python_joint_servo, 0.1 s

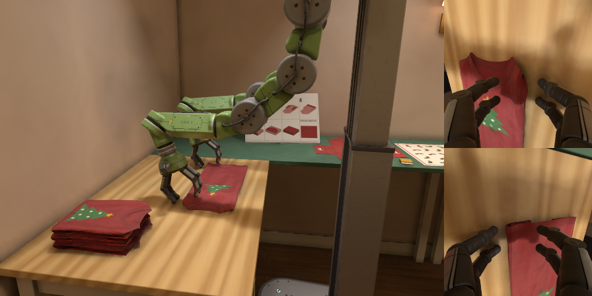R joints -3 14 26 45 129 134 -53, 474 -182 30, -35 -4 -94, -93 -10 35, 64, tips 19 -41 146, 18 39 147, -18 39 147, -18 -40 147. L joints -2 6 29 54 57 -140 -118, 442 175 30, -35 -3 -94, 93 9 -35, 64, tips 18 40 146, 18 -40 147, -18 -39 146, -18 40 146. Torso joints 789. Base. Camera 58 1087 467, 26 -93 -27, -96 -27 -1
right.servo_j([-0.052, 0.253, 0.456, 0.779, 2.255, 2.342, -0.923])
right.gripper.move(0.064)
right.move_thumb(0.019, -0.041, 0.146)
right.move_index(0.018, 0.039, 0.147)
right.move_middle(-0.018, 0.039, 0.147)
right.move_ring(-0.018, -0.040, 0.147)
left.servo_j([-0.031, 0.099, 0.511, 0.939, 0.988, -2.442, -2.065])
left.gripper.move(0.064)
left.move_thumb(0.018, 0.040, 0.146)
left.move_index(0.018, -0.040, 0.147)
left.move_middle(-0.018, -0.039, 0.146)
left.move_ring(-0.018, 0.040, 0.146)
torso.move(0.789)
base.move(0.000, 0.000, 0.000)

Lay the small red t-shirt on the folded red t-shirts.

right.servo_j([-0.054, 0.244, 0.464, 0.789, 2.250, 2.343, -0.921])
right.gripper.move(0.062)
right.move_thumb(0.019, -0.039, 0.146)
right.move_index(0.018, 0.040, 0.147)
right.move_ring(-0.018, -0.039, 0.147)
left.servo_j([-0.031, 0.091, 0.520, 0.945, 0.994, -2.447, -2.062])
left.gripper.move(0.063)
left.move_thumb(0.018, 0.039, 0.146)
left.move_index(0.018, -0.039, 0.147)
left.move_middle(-0.018, -0.039, 0.147)
left.move_ring(-0.018, 0.039, 0.146)
